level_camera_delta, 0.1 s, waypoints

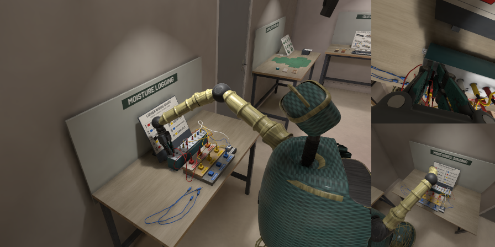R -153 1038 1338, 32 92 -23, 57 1 82, 11. Base. Camera 1166, -2 52 86, 100 5 0

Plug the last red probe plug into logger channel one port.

R500499501501499500489 B500500500
